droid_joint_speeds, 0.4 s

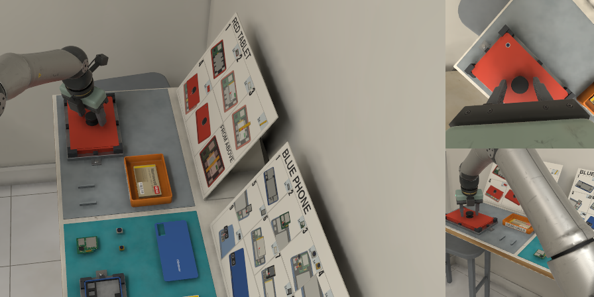R joints 23 50 -9 69 5 45 10, 657 -346 909, 21 -19 -96, -65 -76 1, 56. Torso joints 497. Base. Camera -677 -301 2106, 68 -21 -70, -21 -97 9

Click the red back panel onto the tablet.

[-0.03, -0.36, -0.02, 0.25, -0.02, 0.10, -0.01, 0.00, 0.000, 0.000, 0.000, 0.000]
